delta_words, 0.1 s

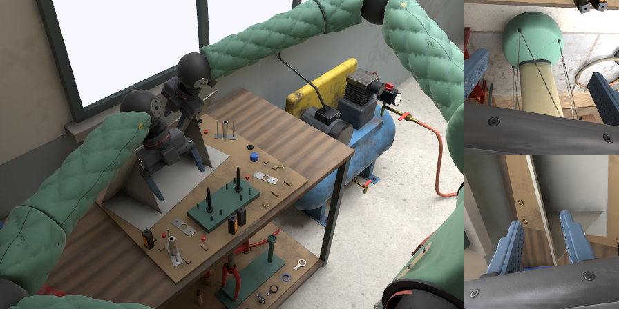R -172 757 1008, -36 90 26, 72 44 -53, 40. L -132 750 748, 33 94 -10, 78 -21 59, 110. Camera 1050, -1 66 75, 100 1 0

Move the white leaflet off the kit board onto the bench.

R left 10 down 32 away 9 tipaway 2 tipleft 2 L away 1
